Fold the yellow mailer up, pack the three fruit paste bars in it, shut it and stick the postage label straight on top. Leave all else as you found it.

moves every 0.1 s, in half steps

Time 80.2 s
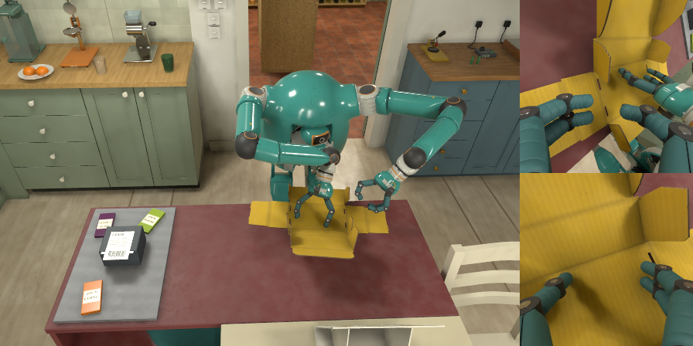C540 R548773510474583450408494538091t500446646i512553647m488554646e490707532 L591753510438578489426446540030t500525630i512477630m488477630e675696572

L509502489484532509500
Rt500502500m500483501 L508502488482532510500
L508504488482532510500
L508504488482532510500
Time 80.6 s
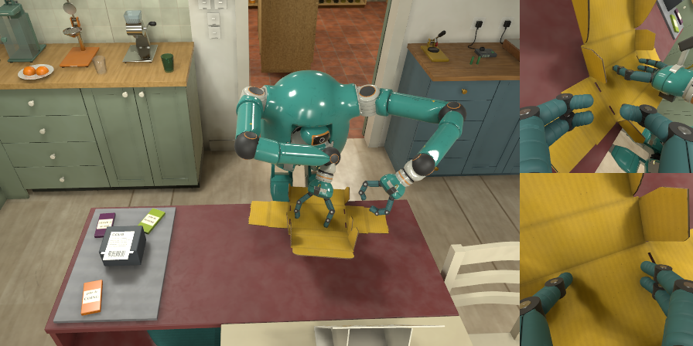C540 R548773510474583450408494538091t500446645i512553647m488554646e490707532 L593752508431572495442448562030t500525630i512477630m488477630e676702572

L508504488484532509500
L508506488484530509500
Rm500482502 L509506486482530510500
L509504486482532510500
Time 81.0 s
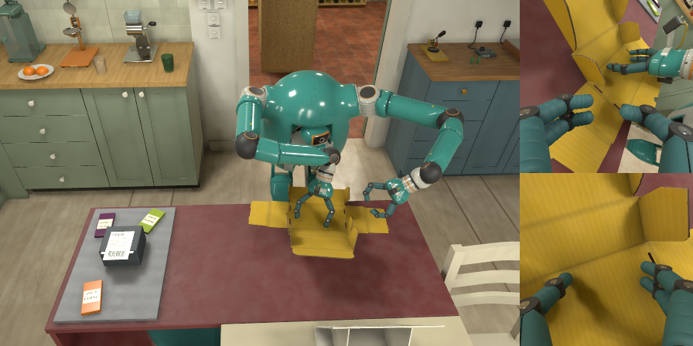C540 R548773510474583450408494538091t500445645i512553647m488554646e490707532 L594753507426567502459453578030t500525630i512477630m488477630e675707570

L506504486483532507500e486516481
L506504486483532507500e484514479
Rt500502501m500482501 L506504486484532509500e484518482
L508506488485530510500e482522476
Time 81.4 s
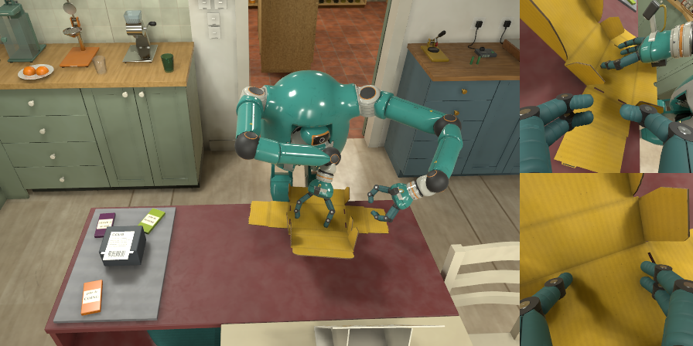C540 R548773510474583450408494538090t500446645i512553647m488554647e490707532 L596753505423562513485463592030t500525630i512477630m488477630e672711565

L508502485482530510500
Rm500481501 L508504485482532510500
Rt500503501 L506504486484532509500
L506506486484532509500
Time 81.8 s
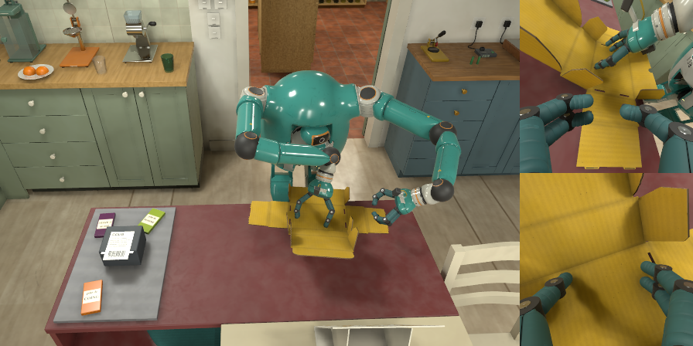C540 R548773510474583450408494538091t500445646i512553647m488554647e490707532 L598753503422559523510475596030t500525630i512477630m488477630e667715560

L506504486484532509500
L505502488485526508500
L503502492493514504500
hold
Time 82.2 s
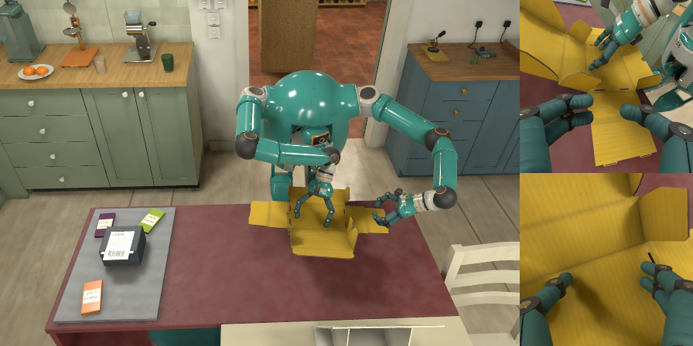C540 R548773510474583450408494538090t500445646i512553647m488554647e490707532 L599753501424557531528486595030t500525630i512477630m488477630e661717555

hold
hold
hold
Rm500481501 L502504496e501510501
L502506496
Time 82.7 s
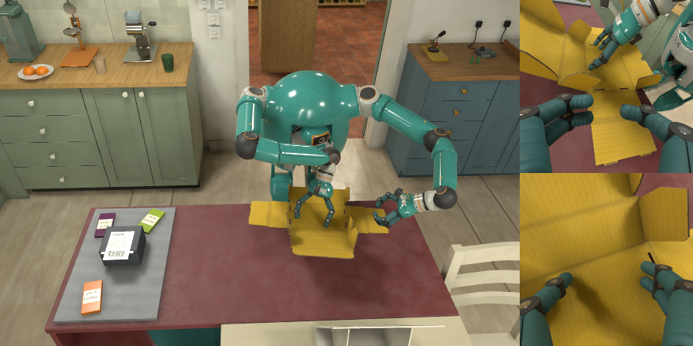C540 R548773510474583450408494538090t500445646i512553647m488554647e490707532 L599753501424557531528486595030t500525630i512477630m488477630e661718555

Rt500504500
hold
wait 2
Rm500480501 Lt500506504i500493505m500493505
Lt500529511i500470513m500470513
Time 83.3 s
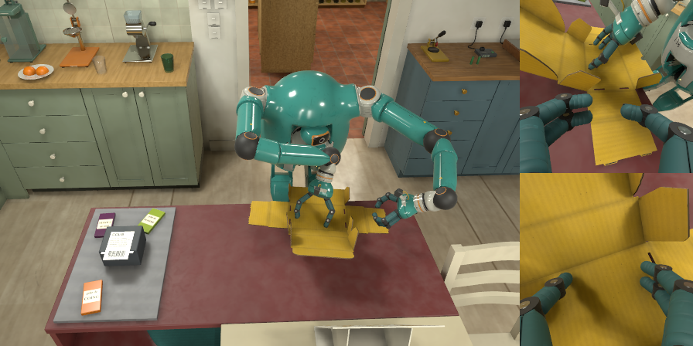C540 R548773510474583450408494538090t500446645i512553647m488554647e490707532 L599753501424557531528486595037t500528632i512473633m488473634e661719555

Lt500555506i500441508m500441508
Rt500504501m500480500 Lt500562495i500432494m500432494
Lt500550486i500452487m500452487
Lm500477488
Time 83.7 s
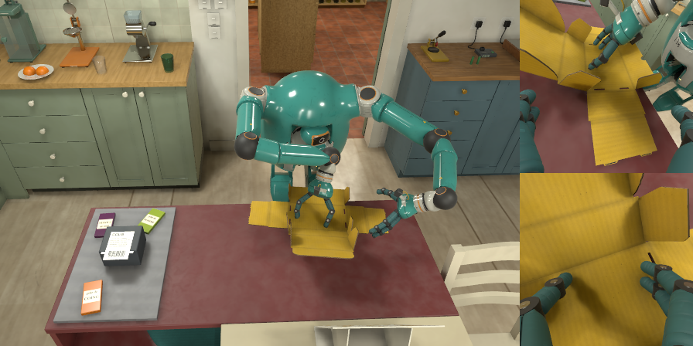C540 R547773510474583450408494538091t500445645i512553647m488553646e490707532 L599753501424557531528486595126t500595631i512404633m488405634e661719555

Lt500512492i500490493m500490493
Rm500480501
Rt500505501 L498504494
L481518479
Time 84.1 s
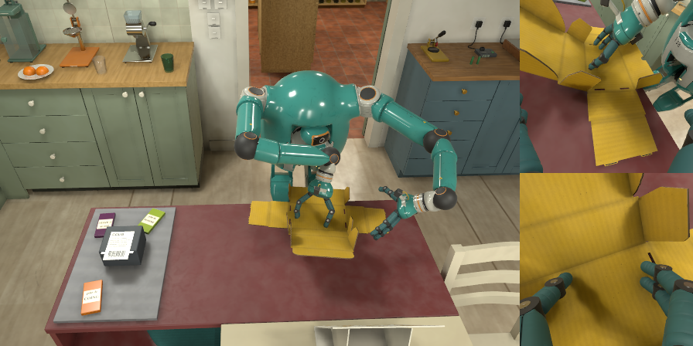C540 R547773510474583450408494538091t500445645i512553647m488554646e490707532 L598754501424557531528486595126t500601626i512397628m488397629e661719555

Rm500479501 L457534461e445536466
L443550457e430556463
L444560464500500500500e431562470
L439556479e446552481
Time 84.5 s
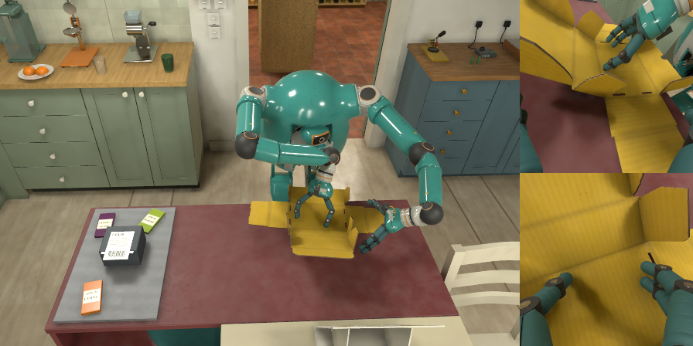C540 R548773510475583450408494538090t500446646i512553647m488554646e490707532 L587764493424557532529486595126t500601626i512397628m488397628e648729548

L432542496e468536491
L452522521
L485512546497502500500
L506504558
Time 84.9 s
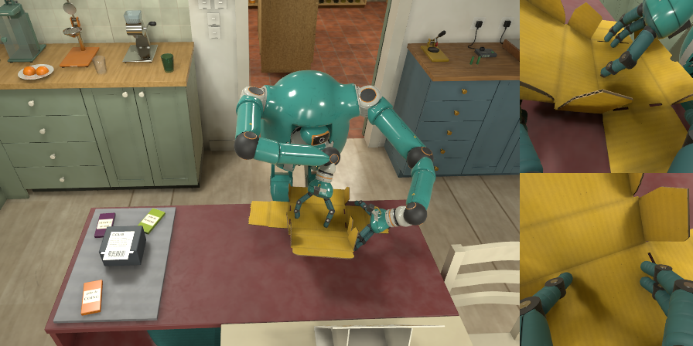C540 R548773510475583450408494538090t500446646i512553647m488554646e490707532 L579768500425558531529487595126t500601626i512397628m488397629e649735550

Rt500505501 L509502561497502503500
Rm500478502 L508502563496504504500
L509506561491506505500i500501501
L507514553484504509500
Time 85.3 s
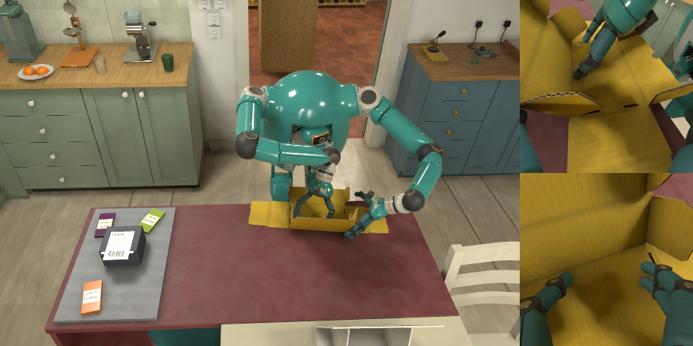C540 R548773510475583450408494538090t500446646i512553647m488554647e490707532 L581767511424558529531493595126t500601626i512394626m488397629e661737560

Rt500505500 L503532548481502512500i500504504
Rm500477501 L493528531478492514500i500504503
L482526519482482513500i500505504
L472520511491474511500i500506504
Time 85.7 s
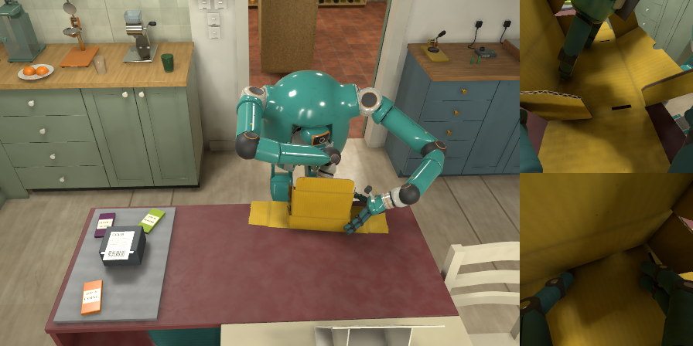C540 R548773510474583451408494538090t500446645i512553647m488554647e490707532 L580773519417554515524510597126t500601626i512397628m488397629e670743572

L470514508498470510500i500504503
Rt500505501m500477500 L477510504501478507500
hold
Rm500476500
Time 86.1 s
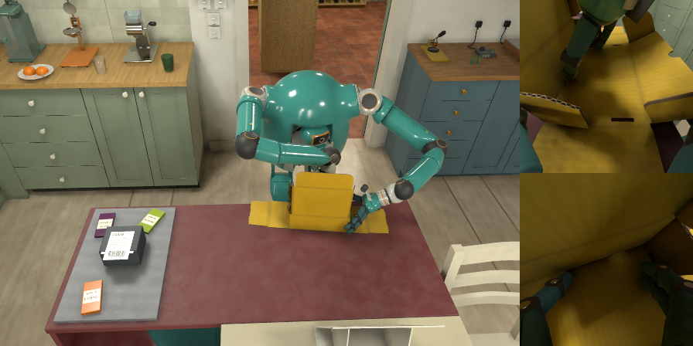C540 R548773510474583450408494538090t500446645i512553647m488554647e490707532 L576774519413549500507513599126t500601626i512398629m488397629e674745578

hold
L494504500
L495496494507502499500e497488487
L495484488514500498500t500501499i500501501e494482478
L497476484517498498500
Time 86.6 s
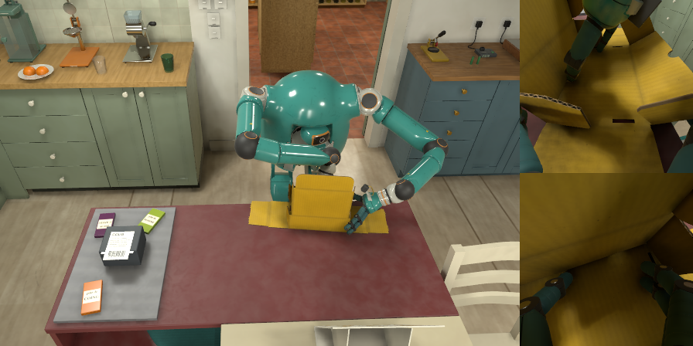C540 R548773510474583450408494538090t500446645i512553647m488554647e490707532 L576772518413550501507509599126t500601626i512399629m488397629e674743576

L495472483517498498500
Rm500476500 L496468480518498500500
L496468480518496500500t500502499i500501501
L495476483513498499500
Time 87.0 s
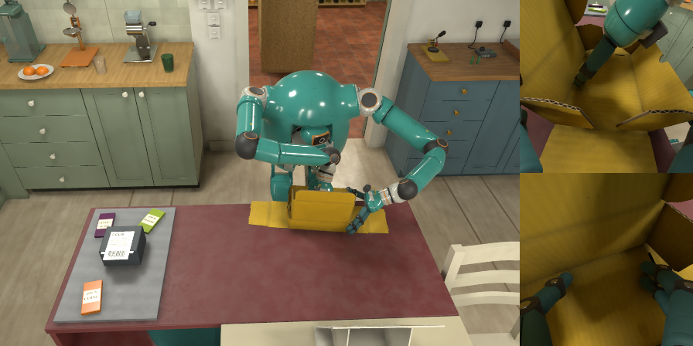C540 R548773510474583450408494538090t500446645i512553647m488554647e490707532 L576767516413550506505497600126t500602625i512398629m488397629e672740572

L496488490
Li500501501
Rm500476500 Lt500499500
Lt500498501i500501500
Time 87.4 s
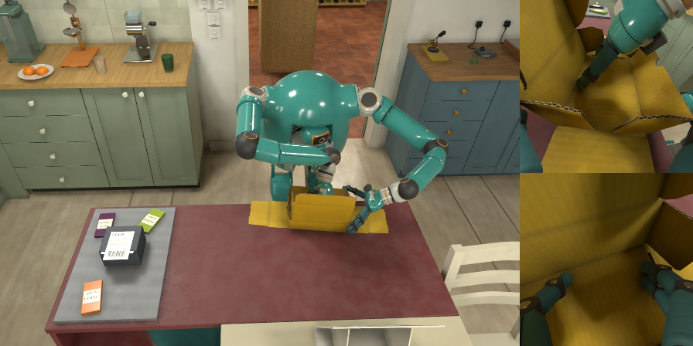C540 R548773510474583450408494538090t500446645i512553647m488553647e490707532 L576766516413549507505495600126t500603625i512397628m488397629e671740571

Rt500506501 L496498493501498499500t500496503i500503503m500503502
Lt500490509i500511508m500511508
L496498493501500499500t500480516i500520514m500520514
Lt500475519i500522515m500524515
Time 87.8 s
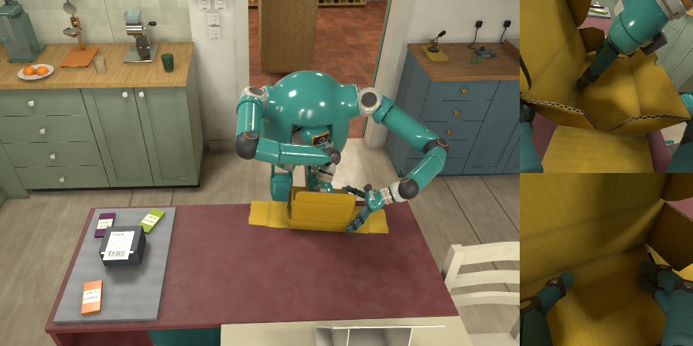C540 R548773510474583450408494538090t500446646i512553647m488553647e490707532 L576765516413550507505495600126t500598630i512403632m488407636e672739571

Rm500475499 Lt500478515i500522513m500519511
Li500519511
Lt500488506i500517509m500510504
Rm500477500 Lt500489506i500516508m500509504
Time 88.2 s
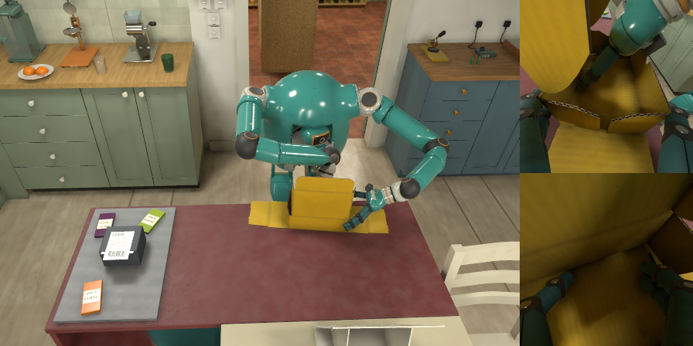C540 R548773510474583450408494538089t500446646i512553647m488552646e490707532 L577765515413550507505495600126t500581642i512419643m488422645e672739571

Lt500489505i500514506m500508503
Rm500478500 Lt500489505i500512505m500506503
Lt500499500i500493497m500492496
Li500489494m500487493
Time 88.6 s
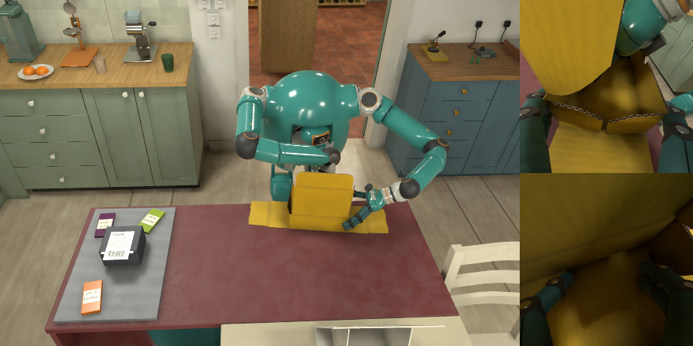C540 R548773510474583450408494538089t500446646i512553647m488551646e490707532 L577765515414550507505494600126t500580643i512418644m488421645e672739571

Rm500479501 Li500487492m500484491
Lt500499501m500495497
Li500502501m500504502
Rm500480501 Li500506504
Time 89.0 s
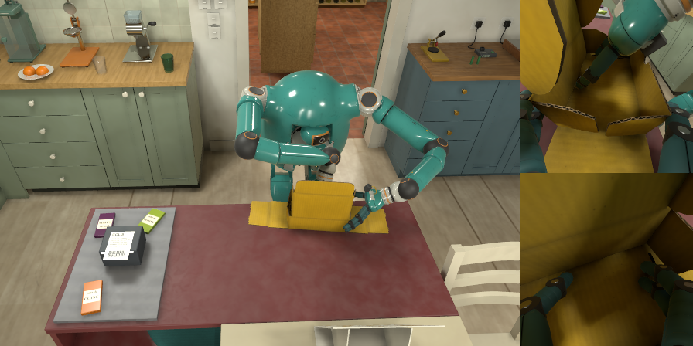C540 R548773510474583450408494538089t500446646i512553647m488551646e490707532 L576765515414550508505494600126t500583641i512408636m488413640e671739571

hold
Rt500505500
Rm500480501
Rm500481501
hold
Rt500504501
Rm500481502
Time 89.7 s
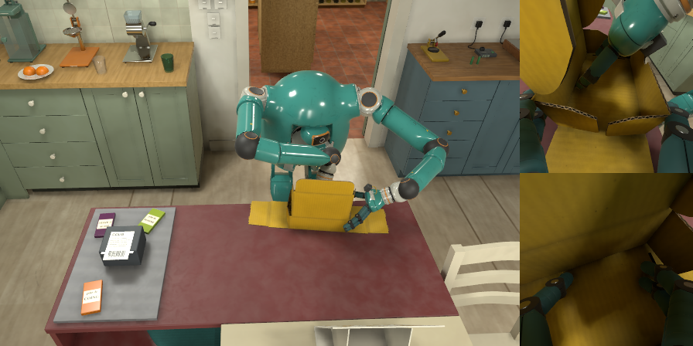C540 R548773510474583450408494538089t500446645i512553647m488552646e490707532 L576765515414550507505494600126t500583642i512410638m488417642e671739571

R501510507t500510500i500492500m500486500
R510474529t500513494i500488496m500486494
R513432545506496492500i500488494m500489492e495438507
R502400547511490485500t500506494i500487486m500490485e465414515 Lm500502502
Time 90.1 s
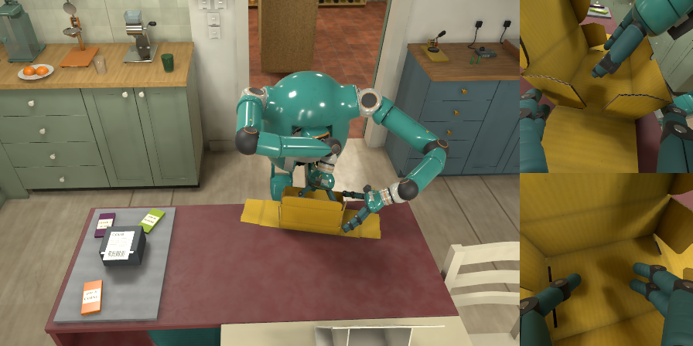C540 R549763516478585452407496535062t500459640i512540642m488537640e490702532 L575765515414550507505494600126t500581643i512413640m488417642e671740570

R483398544515486481500t500505493i500488487m500492489 Li500502501m500502501
R468404536520484480500t500508490i500496493m500497493
R446424527521484481500t500508491i500497496m500498497
R417450515518484481500t500506500i500499500m500499500 Lm500499500
